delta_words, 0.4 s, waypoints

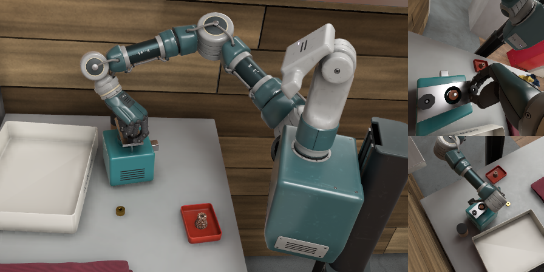R -113 784 1034, 0 100 0, 93 0 -36, 17, tips 14 27 124, 24 59 125, 6 59 124, -10 43 56, -22 41 51. Base. Camera 953, 6 59 80, 99 -11 0

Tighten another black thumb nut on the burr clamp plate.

R left 3 near 1 cw 53 tipright 1 close 15t504516495i498493498m500495498r500500500l500500500 B500500500
